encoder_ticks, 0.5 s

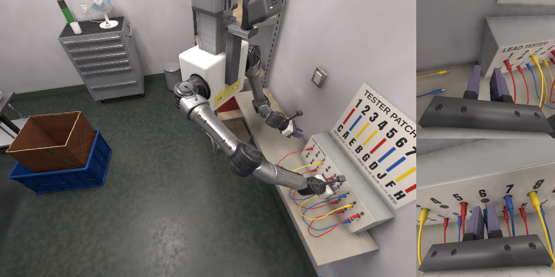R joints 81 12 -120 55 23 12 -109, 719 6 142, 50 73 -47, 83 -56 0, 11. L joints 11 16 -39 125 -39 -98 -121, 460 182 173, 75 47 -47, 53 -85 1, 21. Torso joints 453. Base. Camera 590 -665 1004, -45 45 -77, 73 68 -3
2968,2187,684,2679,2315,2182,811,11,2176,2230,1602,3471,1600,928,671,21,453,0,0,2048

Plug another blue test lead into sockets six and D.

2961,2141,676,2615,2316,2197,833,0,2176,2232,1603,3472,1601,928,670,21,453,0,0,2048
